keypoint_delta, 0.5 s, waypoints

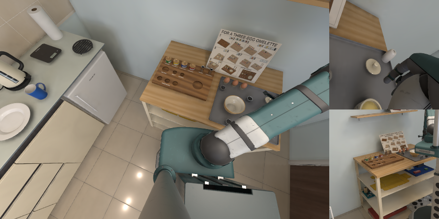R 699 756 351, -1 100 0, 88 1 48, 51, tips 15 2 124, 15 92 126, 7 43 74. Base. Camera 1727, 0 92 39, 100 0 0

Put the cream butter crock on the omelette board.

R522518479497501501508500500t500500500i500500500 B500500500
